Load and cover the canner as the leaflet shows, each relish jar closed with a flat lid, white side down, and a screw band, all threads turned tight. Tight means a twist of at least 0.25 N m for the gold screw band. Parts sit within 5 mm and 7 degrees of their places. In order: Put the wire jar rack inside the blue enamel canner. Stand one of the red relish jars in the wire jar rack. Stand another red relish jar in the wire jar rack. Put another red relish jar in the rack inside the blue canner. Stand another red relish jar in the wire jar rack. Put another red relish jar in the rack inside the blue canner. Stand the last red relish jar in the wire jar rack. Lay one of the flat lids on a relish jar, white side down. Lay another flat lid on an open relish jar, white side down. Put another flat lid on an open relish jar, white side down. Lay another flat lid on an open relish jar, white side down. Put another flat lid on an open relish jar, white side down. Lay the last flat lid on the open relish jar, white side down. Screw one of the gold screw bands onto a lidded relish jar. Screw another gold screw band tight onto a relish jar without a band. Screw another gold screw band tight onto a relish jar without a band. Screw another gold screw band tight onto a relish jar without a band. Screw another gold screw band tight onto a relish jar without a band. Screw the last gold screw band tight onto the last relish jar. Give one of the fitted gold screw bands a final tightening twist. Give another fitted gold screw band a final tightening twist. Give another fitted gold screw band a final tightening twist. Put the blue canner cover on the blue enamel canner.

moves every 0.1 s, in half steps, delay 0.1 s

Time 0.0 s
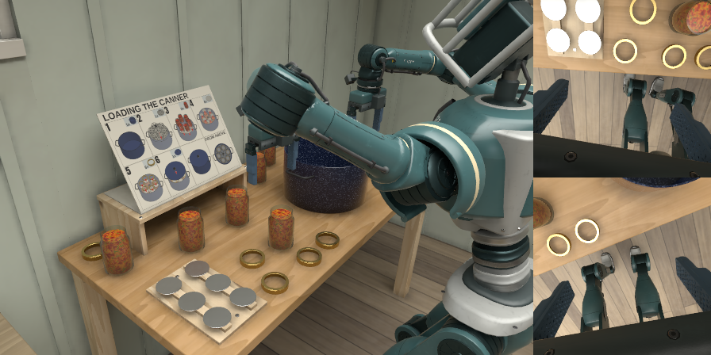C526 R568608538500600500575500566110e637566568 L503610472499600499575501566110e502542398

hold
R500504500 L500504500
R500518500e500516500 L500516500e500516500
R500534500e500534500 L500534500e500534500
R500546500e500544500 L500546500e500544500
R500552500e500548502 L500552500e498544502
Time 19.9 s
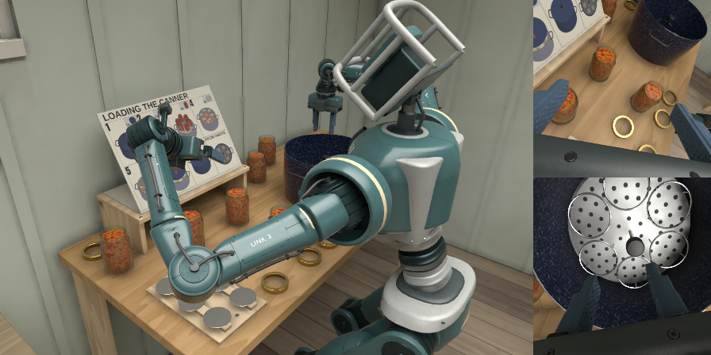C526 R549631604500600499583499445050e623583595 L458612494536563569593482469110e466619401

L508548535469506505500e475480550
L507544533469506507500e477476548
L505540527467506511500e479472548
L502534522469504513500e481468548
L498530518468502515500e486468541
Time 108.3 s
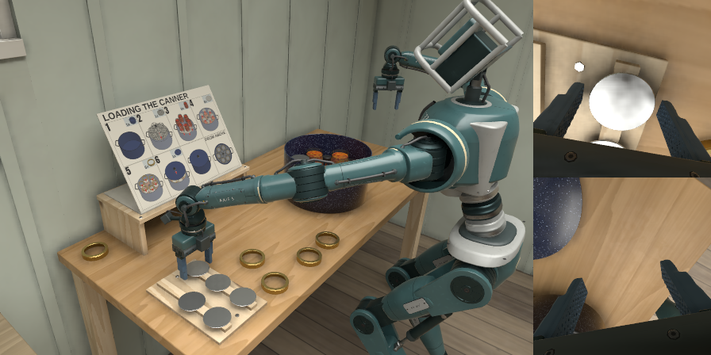C526 R622631674501600500600499503080e691592651 L452688481500600500563500578073e522610467

hold
hold
hold
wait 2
L502480502
L507460507
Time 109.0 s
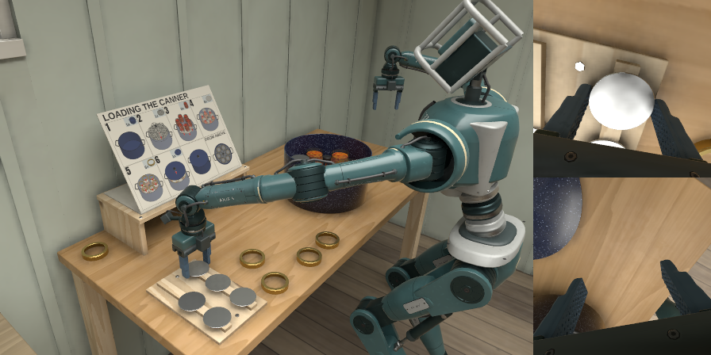C526 R622631674501600500600499503080e691592651 L452687481500600500563500578065e522610467

L522446518
L541440534
L563444553e519468454
L579450569498500498500e522474458
L585456573e517484470
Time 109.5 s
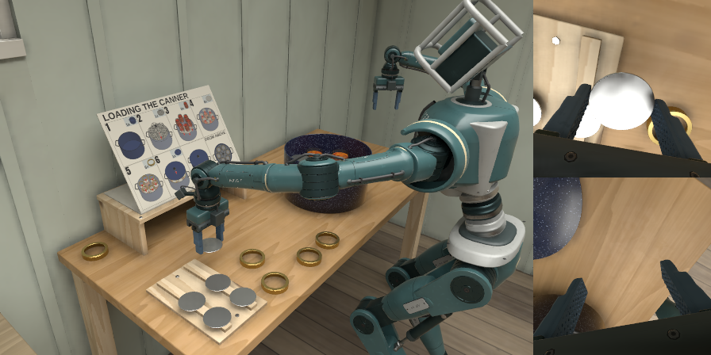C526 R622631673501600500600499503080e691592651 L463673492499600500563500578065e526602456

L587458573e514486477
L589456576
L586456577
L586456579
L588458578
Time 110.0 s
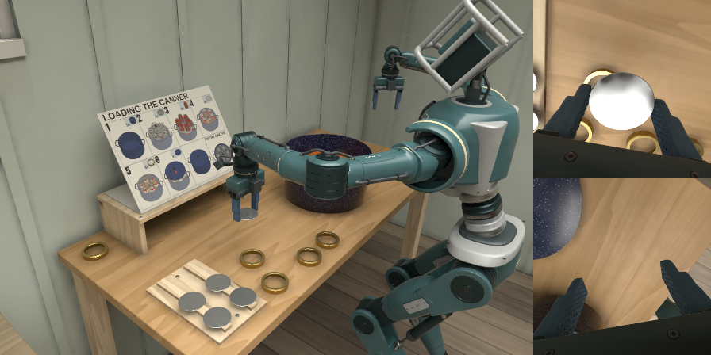C526 R622631674501600500600499503080e692592652 L490659515499600500562500578065e529598452

L586456577e489474525
L588456580500502500500
L588456578
L586458577
L586458577e483462565
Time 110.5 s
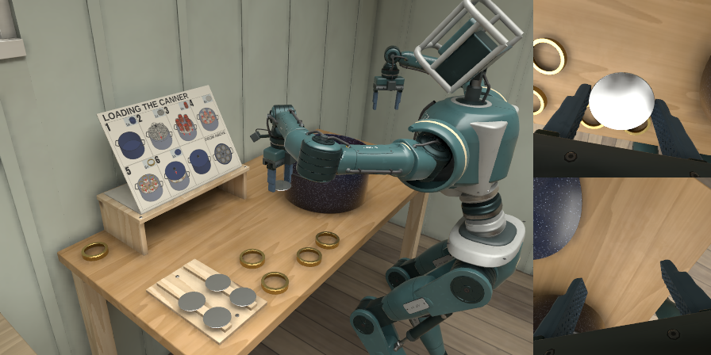C526 R622631674501600500600499503080e691592652 L512648534499600500563501578065e526592459

L586460577e487458571
L588468580e490460579
L590480582e493464590
L590490582e496470594
L592498582e502474601
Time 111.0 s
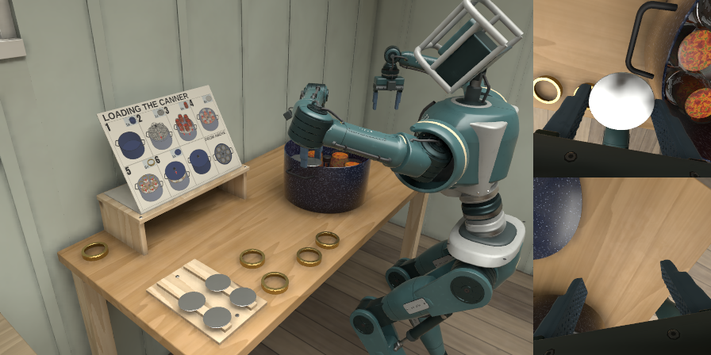C526 R622631674501600500600499503080e691592651 L536639556499600500563500578065e523581480

L590502582e509478604
L584506577500502500500e518482602
L572516564e517492588
L550528545e512504562
L527540527e506514541
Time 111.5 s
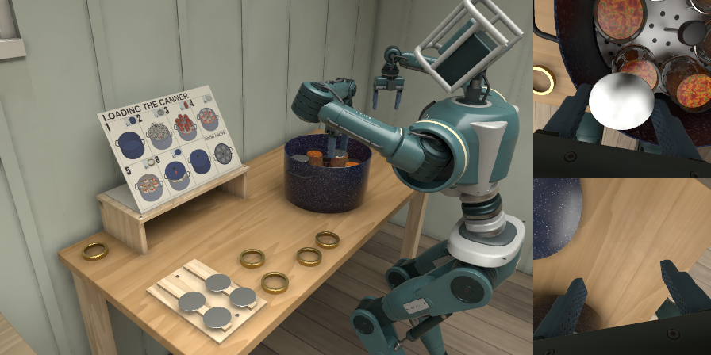C526 R622631674501600500600499503080e691592651 L559641575500600500564501577065e527576507

L511542511
L504524502
L502508500
hold
hold
hold
